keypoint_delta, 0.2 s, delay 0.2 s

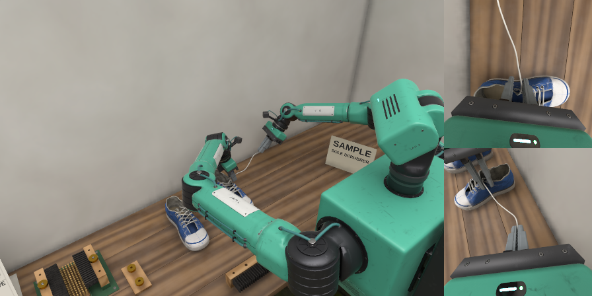R 143 956 1293, -59 77 -23, -37 0 93, 2. L 10 989 1151, 27 95 14, 48 -1 -88, 19. Base. Camera 1073, -2 59 81, 100 3 0

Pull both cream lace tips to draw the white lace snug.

R512508514519499473515499461 L500502499499500501499500501 B500500500
